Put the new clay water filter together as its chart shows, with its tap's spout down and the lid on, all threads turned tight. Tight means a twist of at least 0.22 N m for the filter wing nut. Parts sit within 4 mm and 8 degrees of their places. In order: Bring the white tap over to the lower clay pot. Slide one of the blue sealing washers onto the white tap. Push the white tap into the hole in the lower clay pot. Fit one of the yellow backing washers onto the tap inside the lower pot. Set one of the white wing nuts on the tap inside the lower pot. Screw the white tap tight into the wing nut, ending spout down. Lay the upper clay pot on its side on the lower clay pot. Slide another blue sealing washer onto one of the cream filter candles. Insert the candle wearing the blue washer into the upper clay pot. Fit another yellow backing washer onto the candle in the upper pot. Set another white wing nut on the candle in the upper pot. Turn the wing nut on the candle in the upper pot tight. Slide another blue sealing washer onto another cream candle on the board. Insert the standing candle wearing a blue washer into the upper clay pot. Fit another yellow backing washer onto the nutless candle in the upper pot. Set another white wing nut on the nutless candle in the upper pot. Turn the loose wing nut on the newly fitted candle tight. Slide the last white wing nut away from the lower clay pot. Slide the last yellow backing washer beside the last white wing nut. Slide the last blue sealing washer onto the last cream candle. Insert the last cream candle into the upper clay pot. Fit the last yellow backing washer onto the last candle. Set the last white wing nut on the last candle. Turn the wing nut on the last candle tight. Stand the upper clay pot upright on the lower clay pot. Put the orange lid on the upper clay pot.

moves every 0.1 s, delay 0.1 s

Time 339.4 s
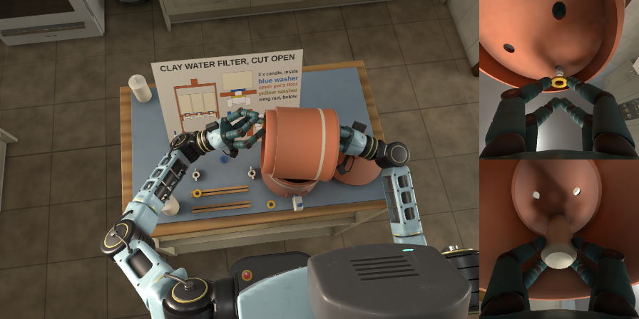C571 R549712342406479527501419441034t519475631i519525630m481524630r481475631e611734251 L513707344587453514503533594020t519518631i519482631m481495631r481507631e438709269

Ri503475490m503475490r503526490 L515500498i499509497
Ri503475490m503475490r503526490 L511500499i499509497
Ri503475490m503475490r503526490 L506500499i499509497
Rt499518495i503473489m503474489r503528489 Lt500493498i499511497m500510495r500491497
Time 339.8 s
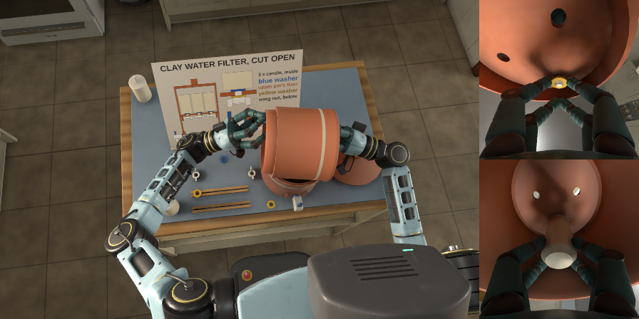C571 R549712342406479527501419441034t519475631i519525630m481524630r481475631e611734251 L517708344587453514503533595020t519518631i519482631m481495631r481506630e440710269

Rt499520493i503470486m503470487r503531486 Lt500492497i499513496m500513494r500490496
Rt499522492i503467484m503467485r503534484 Lt500491496i499515494m500514492r500488494
Rt499523492i503465483m503466484r503535483 Lt500489496i499517493m500516491r500486493
Ri503465483m503466483r503535483 L501499498500500501500t500488496i499520492m500519490r500484492
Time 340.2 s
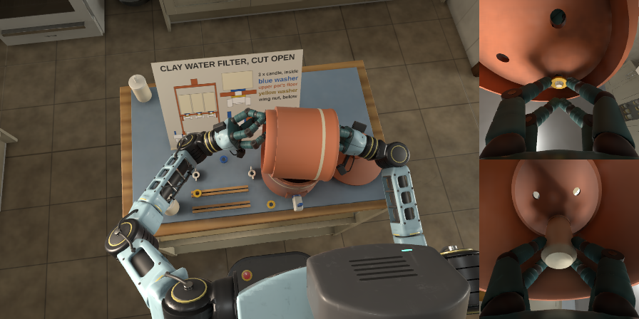C571 R549712342406479527501419441034t519475631i519525630m481524630r481476631e611734251 L517708344587453514502533595019t518517630i519482631m481495631r481506630e440710270

Ri503465483m503466483r503535483 L498499498i499520492
Ri503465483m503466483r503535483 L493499499i498519492
Rt499522493i503467484m503467485r503534484 L488499499t500489496i498517493m500517491r500486493
Rt499515496i503475490m503475491r503526490 L484499499t500493498i498511496m500511495r500491496
